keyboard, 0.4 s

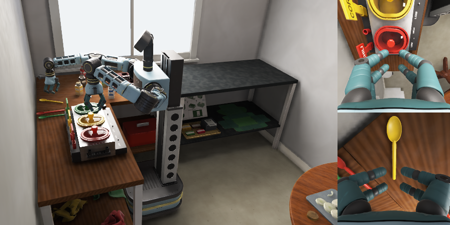R -751 941 1839, 0 100 0, 15 0 99, 24, tips 19 -20 109, 19 20 109, -19 20 109, -19 -20 109. L -330 732 1310, 0 100 0, 94 0 35, 20, tips 19 18 131, 19 -18 131, -19 -19 131, -19 18 131. Base. Camera 1013, 3 49 87, 100 -6 0

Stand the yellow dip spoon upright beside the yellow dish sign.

R> d4 f25 w1 L> x1
